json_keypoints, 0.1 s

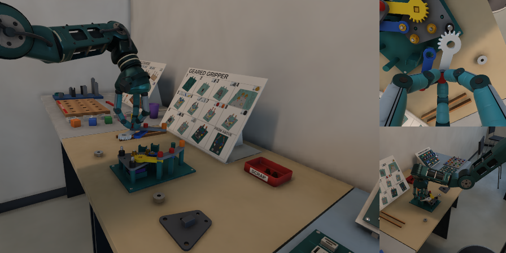R 534 150 118, -2 2 -100, -47 88 2, 9, tips 0 -13 152, 10 6 152, -12 7 153. Base. Camera 333 -452 318, 53 79 -31, 84 -53 7
{"arm": {"points": [536.9, 148.6, 238.3, 541.3, 137.8, 118.0, 527.6, 163.1, 118.7], "thumb": [0.0, -13.0, 152.4], "index": [9.5, 5.5, 152.0], "middle": [-12.1, 7.0, 152.6]}, "base": [0.0, 0.0, 0.000]}

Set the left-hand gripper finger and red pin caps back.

{"arm": {"points": [552.8, 120.1, 233.2, 554.0, 114.2, 112.9, 544.6, 131.9, 113.7], "thumb": [0.0, 0.6, 145.5], "index": [-4.5, -2.5, 143.9], "middle": [4.9, -5.0, 141.6]}, "base": [0.0, 0.0, 0.001]}
